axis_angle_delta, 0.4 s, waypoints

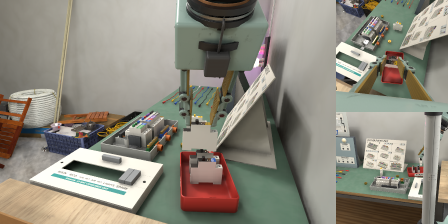R 854 360 1047, -17 54 -83, 96 28 -1, 44. Base. Camera 937 -92 1202, -32 89 -31, 94 34 0

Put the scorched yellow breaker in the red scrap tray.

position: 3.0 -2.3 -1.9; rotation: 0.35 -0.42 0.84 1.6; gripper: 3.4
base: 0.0 0.0 0.0
